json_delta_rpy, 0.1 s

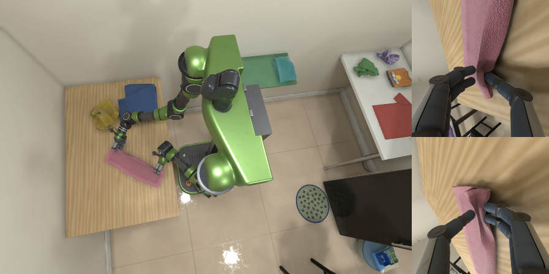R 606 -136 35, 40 51 -77, -48 -60 -64, 16, tips 0 -18 145, 12 15 146, -12 15 146. L 354 65 34, 47 60 -64, -40 -50 -77, 16, tips 0 17 145, 12 -17 146, -12 -16 146. Base. Camera 204 294 1524, -14 -27 -95, -98 18 9

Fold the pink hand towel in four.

{"right": {"position": {"x": -0.4, "y": -0.9, "z": 0.6}, "grip": 0.24, "index": {"index_x": 0.0, "index_y": -1.1, "index_z": -0.5}, "middle": {"middle_x": 0.0, "middle_y": -1.1, "middle_z": -0.5}}, "left": {"position": {"x": -0.9, "y": -0.7, "z": 0.6}, "grip": 0.24, "thumb": {"thumb_x": 0.0, "thumb_y": -1.0, "thumb_z": -0.2}}}
